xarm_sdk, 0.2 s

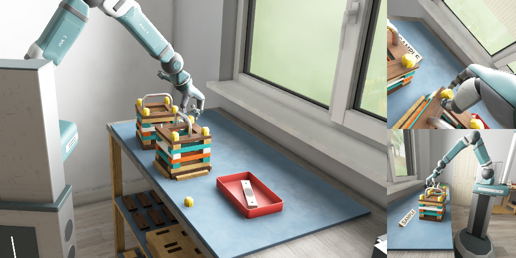R 372 -451 175, -7 8 -99, 55 -83 -11, 16, tips 16 24 124, 16 66 124, 6 44 72. Base. Camera -1036 -507 714, 92 3 -38, 4 -100 3
arm.set_servo_cartesian([371.9, -451.3, 175.4, -173.8, 0.5, 33.9])
arm.set_gripper_position(141)
arm.move_thumb(16.5, 24.2, 123.7)
arm.move_index(16.3, 66.4, 124.4)
arm.move_middle(6.4, 43.8, 71.6)
base.move(0.0, 0.0, 0.0)

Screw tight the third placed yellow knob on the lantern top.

arm.set_servo_cartesian([373.0, -449.0, 175.2, -173.6, 14.2, 57.9])
arm.set_gripper_position(60)
arm.move_thumb(15.9, 35.2, 121.8)
arm.move_index(16.1, 58.8, 122.6)
arm.move_middle(6.4, 43.7, 72.8)
